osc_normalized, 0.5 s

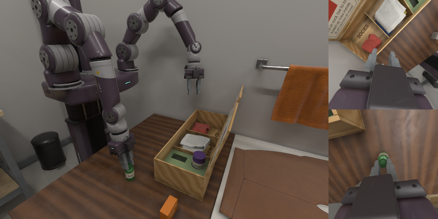R 352 -188 75, 14 0 -99, 2 -100 0, 21. L 460 238 274, 13 -17 -98, -82 -57 -1, 37. Base. Camera 723 -531 532, -46 79 -41, 87 50 -1

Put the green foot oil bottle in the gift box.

[0.006, 0.001, 0.195, 0.000, 0.000, 0.000, 0.66, 0.000, 0.000, 0.000, 0.000, 0.000, 0.000, 0.22, 0.000, 0.000, 0.000]
